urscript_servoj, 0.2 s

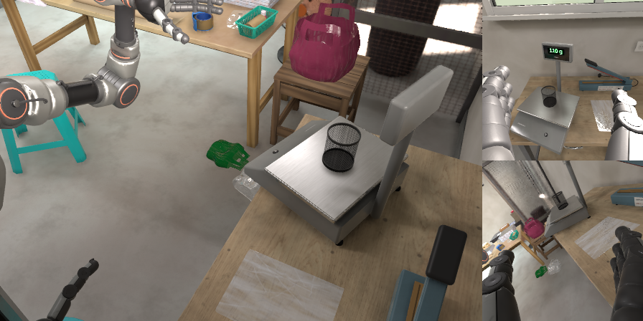R joints 26 27 -22 125 -111 54 -81, 492 -17 1142, 44 88 -16, 78 -47 -41, 126, tips 0 -75 145, 23 74 147, 0 74 147, -23 74 147. L joints 14 58 58 120 -100 84 -95, 435 522 1369, 99 -11 -13, -12 -99 -10, 126, tips 0 76 145, 23 -74 147, 0 -74 147, -23 -74 147. Torso joints 727. Camera 784 -243 1786, -22 67 -71, 95 32 0
servoj([0.4608, 0.4783, -0.3755, 2.1823, -1.9346, 0.9414, -1.4224]) # right
rq_move(0) # right
set_thumb([0.000, -0.075, 0.145]) # right
set_index([0.023, 0.074, 0.147]) # right
set_middle([0.000, 0.074, 0.147]) # right
set_ring([-0.023, 0.074, 0.147]) # right
servoj([0.2422, 1.0182, 1.0167, 2.0869, -1.7446, 1.4695, -1.6658]) # left
rq_move(0) # left
set_thumb([0.000, 0.076, 0.145]) # left
set_index([0.023, -0.074, 0.147]) # left
set_middle([0.000, -0.074, 0.147]) # left
set_ring([-0.023, -0.074, 0.147]) # left
set_torso([0.727])

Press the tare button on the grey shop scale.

set_thumb([0.000, 0.072, 0.147]) # left
set_index([0.023, -0.072, 0.148]) # left
set_middle([0.000, -0.072, 0.148]) # left
set_ring([-0.023, -0.072, 0.148]) # left
